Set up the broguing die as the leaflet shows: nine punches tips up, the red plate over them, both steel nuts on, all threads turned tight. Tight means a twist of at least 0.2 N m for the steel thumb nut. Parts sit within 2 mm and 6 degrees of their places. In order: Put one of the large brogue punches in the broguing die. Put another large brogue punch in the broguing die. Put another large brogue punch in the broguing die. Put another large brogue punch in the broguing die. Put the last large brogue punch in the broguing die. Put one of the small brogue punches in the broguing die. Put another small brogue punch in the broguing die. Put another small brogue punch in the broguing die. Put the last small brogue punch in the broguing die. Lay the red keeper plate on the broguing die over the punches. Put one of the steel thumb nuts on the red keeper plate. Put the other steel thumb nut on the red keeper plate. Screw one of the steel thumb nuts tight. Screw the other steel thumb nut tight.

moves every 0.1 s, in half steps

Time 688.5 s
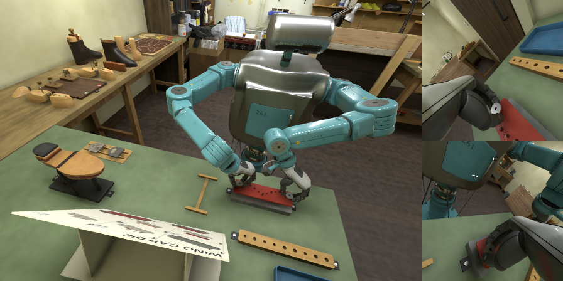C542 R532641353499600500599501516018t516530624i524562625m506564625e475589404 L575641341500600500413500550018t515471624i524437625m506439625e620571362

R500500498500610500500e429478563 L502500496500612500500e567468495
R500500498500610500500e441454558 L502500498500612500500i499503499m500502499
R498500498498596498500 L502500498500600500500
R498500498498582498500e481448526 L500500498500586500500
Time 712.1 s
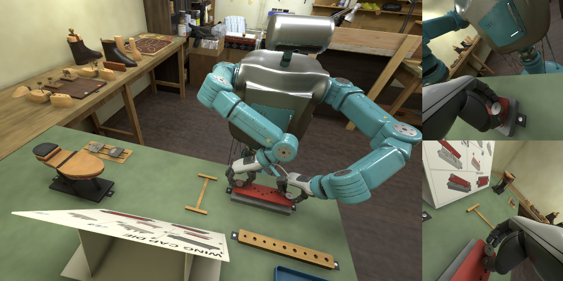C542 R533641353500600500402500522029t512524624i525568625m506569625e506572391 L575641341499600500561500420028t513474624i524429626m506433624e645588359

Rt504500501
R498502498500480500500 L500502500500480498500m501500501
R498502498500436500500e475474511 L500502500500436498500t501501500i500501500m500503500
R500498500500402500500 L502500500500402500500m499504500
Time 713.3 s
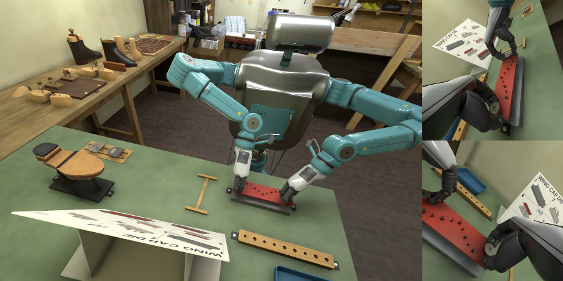C542 R533641352500600500476500403029t515525624i524569625m506569625e480562405 L576641342501600500582499557029t515475624i524431625m506431625e667578365

R500502500500412500500 L498500496500408502500
R500500500500404500500 L498498498498400502500
R498498500500432500500e466500530 L498496498498430502500
R498498498500472498500
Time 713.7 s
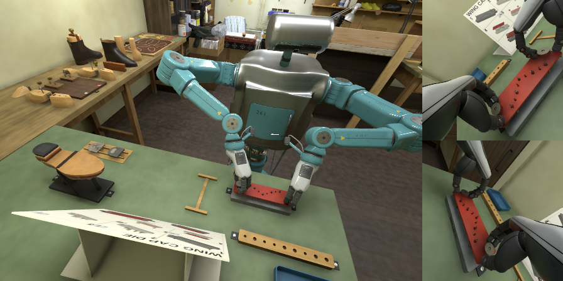C542 R532641352500600500529500404029t515525624i524569625m506569625e470564413 L575641341499600500540500592029t515475624i524431625m506431625e659583362

L502500498500494500500
R500502500500500500500t500503500i500498500m500498500 Lt500498500i500503500m500502500
Rt500506500i500495500m500493500 Lt500495500i500505500m500504500
Rm500495500 Li500506500m500505500
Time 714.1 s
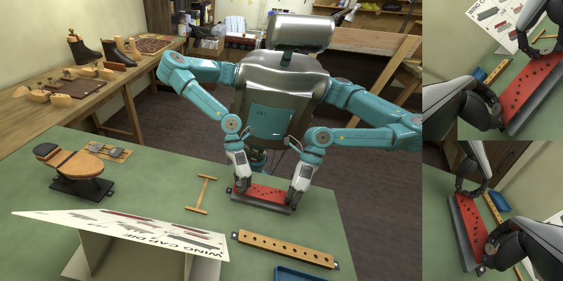C542 R532641352500600500530500405022t515528624i524566625m506565625e469564413 L575641341499600500539500592024t515473624i524434626m506434625e659583362

Rt500505500i500495500m500495500 Lt500496500i500506500m500505500
Rt501500500i500495500m501500500 Lt500496500i500501500m500505500
Rt501506498i499497499m500497499 Lt500501500m500505500
Rt502521493i498491497m500490496 Lt501487496i498508497m500505498
Rt503527489i497488495m499487494 Lt503474490i497516495m500510495
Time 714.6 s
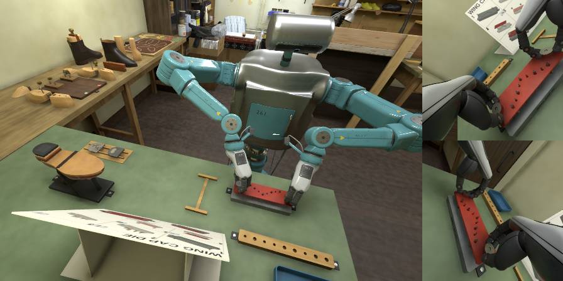C542 R532641352500600500530500404018t515530624i524563625m506564625e469564413 L575641341499600500539500592019t515471624i524436626m506439625e659582362

R500500500500506500500t502525491m499488495 L500502500500506500500i498515495m500509495
R500500500500542500500i498488496m499488495 L500502500500542498500
R500500500500584500500t502525491m499487495e532520463 L500502500500584498500t502477492
R500498500500598500500t504524491 L500502502502598500500t501475491i497516495m499509496
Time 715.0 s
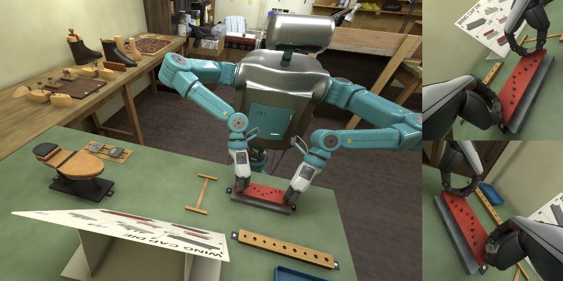C542 R533641353500600500501500400015t511532623i524562625m506563625e472565410 L576641341501600500564499577015t519469624i525436626m506440624e664582363

R498498498500592500500e560504450 L500500502502592500500t498473489i497518494m499510496e533490514
R496498500500586502500t512526490i497489496m500485493 L498500504500586500500t495471488i496520493m500510496
R496498502500584502500t515527489i497488495 L498500504500584500500t492474489m501508496
R500498500500582500500m500487494e562504463 L497500506500584500500t489476490m501506497e487534492
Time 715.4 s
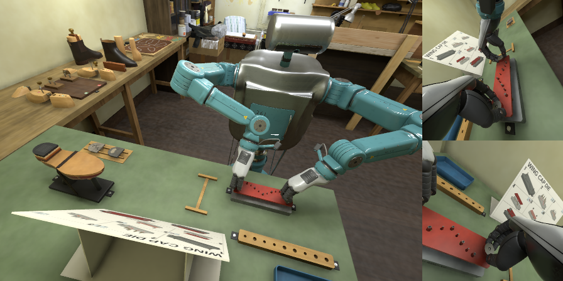C542 R532641352500600500441500419012t507534623i524562625m506559624e484567401 L576641340501600500597499526013t524467624i523434626m505444623e668582365

R502498500500584500500t515524491m500492496 L495500508500588500500t489478491i498518494m501503498e473562489
R502498500500598500500t518522492i497487496m500493497e572510466 L497500512500602500500t492480492i499517495m501499500e448568482
R506496497500596500500t518520493m500495498 L498500514502600500500t491482493i500516495m501497501
R507496495500560500500t511518494i498488497m500495499e544508483 L500502516504566498500t500487495m500496501
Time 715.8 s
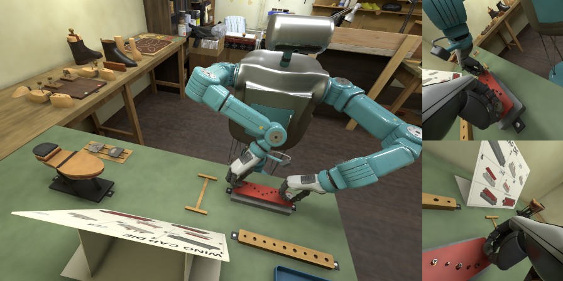C542 R532642353500600501404500471004t505539621i525561625m506555622e497569394 L575641339499600499593500462009t511464622i524433626m506447622e659593362

R507496495498522500500t512515496i498489497m500497500 Lt502489496i498515495m501495502
Rt511511497i498490497 Lt506491498i497519494m501496502
Rt510504500m500499500 L507500513t507490498
Rt510500501i498493498m500501500 Lt507491498i498517495m500497502
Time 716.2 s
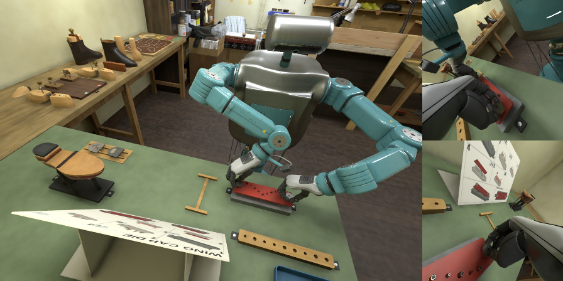C542 R531641353499600500402499481000t506545620i524560625m506553622e499569394 L574641339499600499588501453006t509463622i524436626m506447622e656594361

R509496493t509497502i499495499m500503501 Lt503495499i499507498m500498501
R509496493t508489503i499501499m501509502 L509500513t499499499i500499500m500499500
R509494493t507482504i500507500m501513503 L509498511t500500499i499498500m500498500
Rt507481504i500508500m500512502 Lt500501500i499498500m500497500
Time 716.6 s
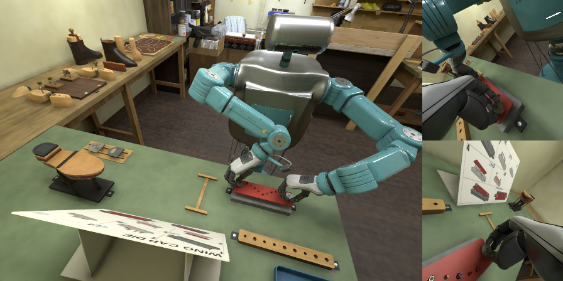C542 R531641353499600501402499481009t504540620i524564625m507564625e499569394 L575641339499600499588500453009t508464622i524433627m505447622e656594361

R511494493t510479505 L507498513t501502500i500498499m500497500
Rt513482504m500503500 L505496513t500504500i500497499m501495500
R502490500t511490502 L505488513t503508501i500497499m501488502
R500478504t503500500 L502478514t505504502i499502499m501488503
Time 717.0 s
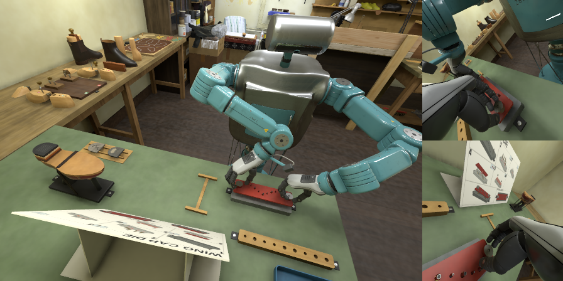C542 R533639352500600500402500481034t517519625i524569625m506568625e500569393 L575639339499600499588500453019t509469622i524429626m505441622e657593361

R500468502t500499500i500505500m500505500 L505466513t505508502i499498500m502482504
R500464502t497495499i500511500m500511500 L503458510t504512501i500493500m502479502
R491452509t498488500i500516500m500516500 L514450504t503517501i500486500m501484501
R477442522500498500500t499488500m500513500 L529444507502496500500t502518501i500485500m500487500
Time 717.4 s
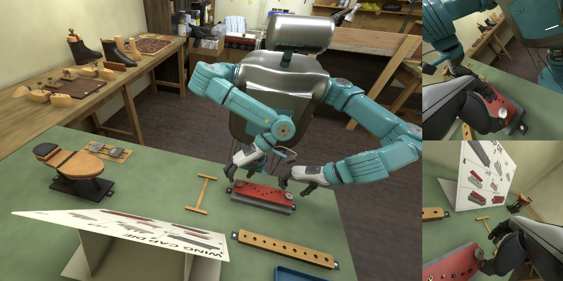C542 R531630354500600500402500480053t515513625i524581626m507581625e498564395 L577630341500600500588500452048t514483624i524421626m507419625e657590361

R471446529492490497500e454452537 L535450510506486499500i500491500m499494500e539474512
R470460531487478492500e441454546 L529468509512474499500t500507500i500496500e539480514
R468472533483472490500e428466552 L526480505514466498500
R464476534481470490500 L528484505516464498500
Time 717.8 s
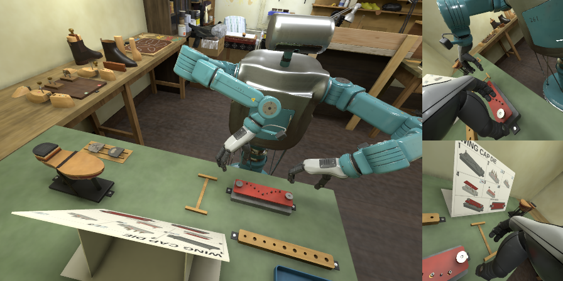C542 R525622360506599490406502465063t515508625i524585625m507586625e486556404 L584623343500600508595503470062t515492625i524415626m506414625e665586364

R461476540481470492500 L529484507514466500500
R457474544481470492500 L531482508514466500500
R457474546483470490500 L535482508516464498500
R455476545483470490500 L537484508516464498500
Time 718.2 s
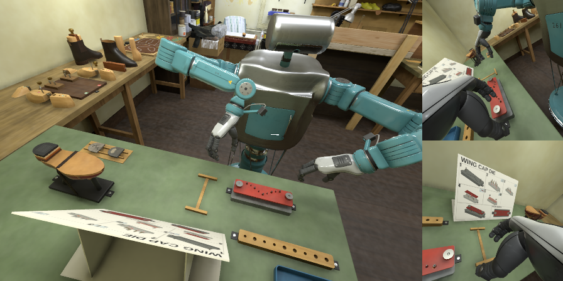C542 R516617369516596479417502445063t515508625i524585625m507586625e468555420 L591619345497598519600504496063t515492625i524415626m506414625e675585368

R462480538485474492500 L539484508514466500500
R473486527489482495500 L541484509514466500500
R486492515494490497500 L541484509516466500500
R495498506 L541484509516466498500
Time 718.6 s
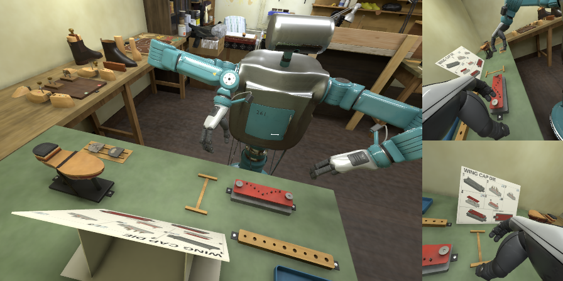C542 R512614373522594474424500435063t515508625i524585625m507586625e456560435 L599616347491596528598503521063t515492625i524415626m506414625e684584375

L535486508512472497500
R500500500 L525490507508478499500
L514494504506488501500
hold
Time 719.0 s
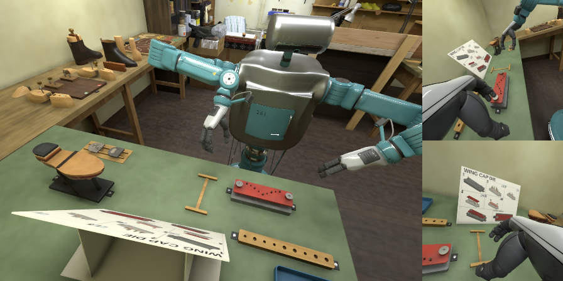C542 R512614374522594474424500435063t515508625i524585625m507586625e456560435 L603614349488594532594500534063t515492625i524415626m506414625e690584380

hold
L500500500
hold
hold
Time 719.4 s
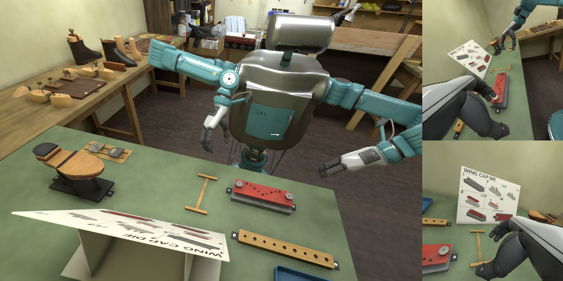C542 R512614373522594474424500436063t515508625i524585625m507586625e456560435 L603614349488594532594500534063t515492625i524415626m506414625e690584380

hold
hold
hold
hold
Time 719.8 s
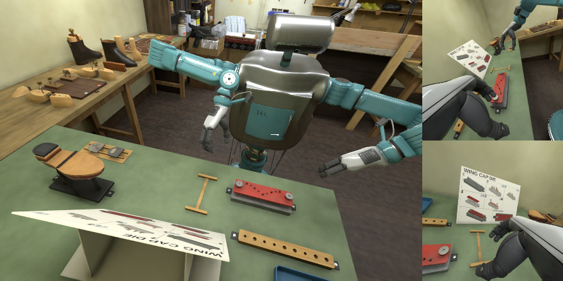C542 R512614373522594474424500436063t515508625i524585625m507586625e456560435 L603614349488594532594500534063t515492625i524415626m506414625e690584380

done
